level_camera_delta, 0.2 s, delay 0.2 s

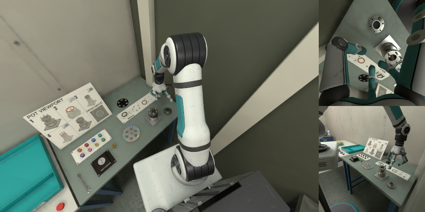R 2 708 619, 3 100 1, -82 3 -57, 38, tips 0 -34 136, 112 -36 129, 14 19 133, -14 19 133, -112 -36 129. Camera 885, 0 80 60, 100 0 0

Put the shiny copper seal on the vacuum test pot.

R449536531501494499484t500512497i500499500m496495500r504495500l500499500
